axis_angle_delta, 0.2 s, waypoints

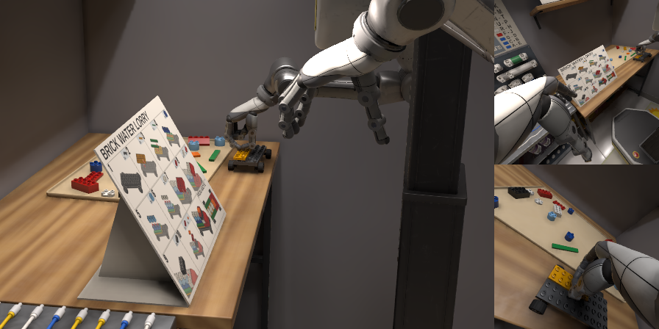R 392 -338 51, 0 0 -100, 100 6 0, 0, tips 19 44 122, 19 58 124, 7 47 80, -11 43 71. L 30 500 345, -7 -33 -94, -98 19 0, 104, tips 9 10 133, 25 -112 135, 6 -113 135, -11 -113 131. Base. Camera -87 1430 578, 24 -92 -30, -97 -26 2

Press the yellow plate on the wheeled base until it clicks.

right position: -0.1 0.0 -1.9; rotation: 0.82 0.57 0.05 0.1; thumb: 0.1 0.6 -0.3; index: 0.1 -0.6 -0.3; middle: 0.0 0.0 -0.4; ring: 0.0 0.0 -0.2
left position: 0.0 0.0 0.0; index: 0.0 0.0 0.0
base: 0.0 0.0 0.0
